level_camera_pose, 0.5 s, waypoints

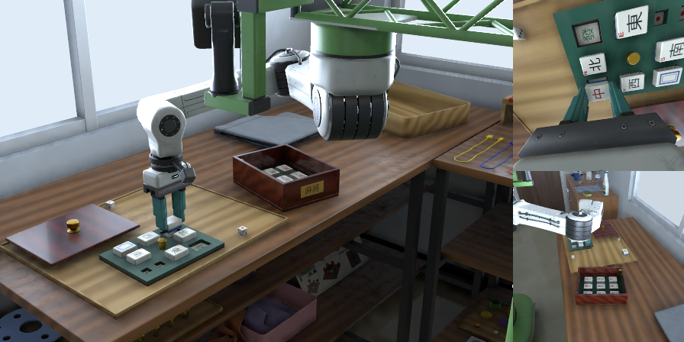R -192 625 1268, 0 100 0, -68 0 -74, 39. Base. Camera 675, 0 38 93, 100 1 0
R452656567500600500432500426039 B500500500

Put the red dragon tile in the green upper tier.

R452660567500600500432500426028
